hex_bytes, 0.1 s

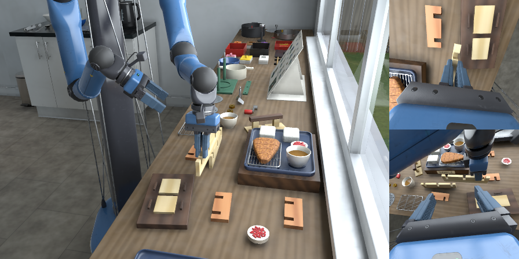R -117 425 1073, 77 64 -1, -1 0 -100, 94. L 4 554 962, -5 98 -19, -96 0 28, 11. Base. Camera 682, -1 44 90, 100 3 0

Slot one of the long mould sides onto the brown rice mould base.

800800800800800800000800800800800800800EDE8396A9842
